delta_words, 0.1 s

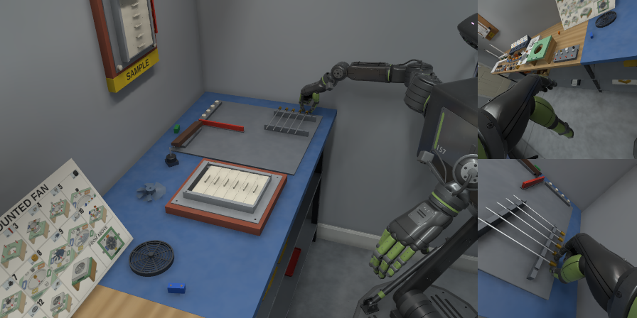R 261 903 1690, -9 100 4, -93 -10 36, 6, tips 15 32 124, 15 62 126, 6 43 74, -10 41 66, -21 39 60. L 306 684 638, 0 100 0, 95 0 32, 96, tips 15 12 123, 21 -106 124, 4 -106 125, -13 -107 122, -28 -104 102. Base. Camera 1744, -2 56 83, 100 3 0

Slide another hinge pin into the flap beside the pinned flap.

R down 7 tipaway 0 open 1t500500500i500500500m500500500r500500500l500500500 L right 0 tipaway 0 B500500500
